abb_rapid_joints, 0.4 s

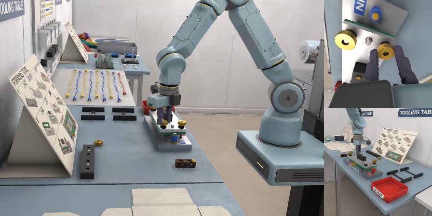R joints 18 30 31 116 -36 46 -108, 500 45 88, 0 0 -100, 83 56 0, 26. Torso joints 511. Base. Camera 747 1255 480, -18 -94 -27, -98 17 7
MoveAbsJ [18.2,30.1,31.3,116.5,-35.8,46.0,-107.8], vmax, fine, tool0;
g_MoveTo 26.3;
Set_torso [511.1];
Set_base [0.0,0.0,0.0];

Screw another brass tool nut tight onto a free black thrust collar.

MoveAbsJ [6.7,28.1,18.2,116.1,-25.1,44.3,-62.5], vmax, fine, tool0;
g_MoveTo 0.4;
Set_base [0.0,-0.1,0.0];
